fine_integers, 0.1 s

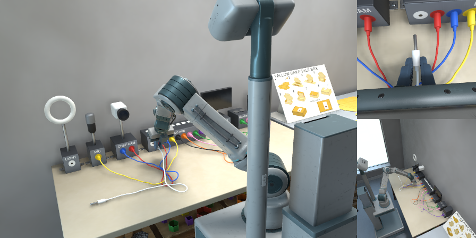R 638 162 76, 49 2 -87, 5 -100 0, 13. Base. Camera -633 593 703, 86 -37 -35, -41 -91 -6
63780,16187,7616,-30267,-712,-7920,1257,0,0,0

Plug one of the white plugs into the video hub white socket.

65689,15459,6073,-30335,-380,-8034,27,-5,0,-1
